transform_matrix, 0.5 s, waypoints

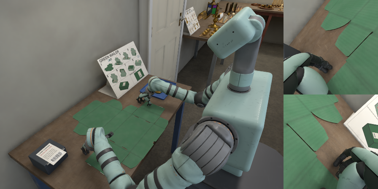R 548 -243 1, -15 0 -99, 99 0 -15, 32, tips 13 9 91, 13 70 90, 5 37 63. L 539 245 18, -15 0 -99, -99 0 15, 72, tips 13 2 105, 18 -81 105, 3 -83 104. Base. Camera 21 599 804, 44 -68 -58, -84 -55 0
right matrix: 0.002 0.989 -0.147 0.548 1.000 -0.002 0.003 -0.243 0.002 -0.147 -0.989 0.001; gripper: 0.032; thumb: 0.013 0.009 0.091; index: 0.013 0.070 0.090; middle: 0.005 0.037 0.063
left matrix: 0.000 -0.989 -0.147 0.539 -1.000 0.000 0.001 0.245 -0.001 0.147 -0.989 0.018; gripper: 0.072; thumb: 0.013 0.002 0.105; index: 0.018 -0.081 0.105; middle: 0.003 -0.083 0.104
base: 0.000 0.000 0.000

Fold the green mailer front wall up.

right matrix: 0.002 0.990 -0.142 0.519 1.000 -0.002 0.002 -0.244 0.002 -0.142 -0.990 -0.004; thumb: 0.013 0.008 0.092; index: 0.013 0.070 0.092; middle: 0.005 0.036 0.062
left matrix: -0.001 -0.989 -0.145 0.511 -1.000 0.000 0.003 0.244 -0.003 0.145 -0.989 0.014; gripper: 0.070; index: 0.018 -0.081 0.106; middle: 0.003 -0.080 0.106
base: 0.001 -0.001 -0.001
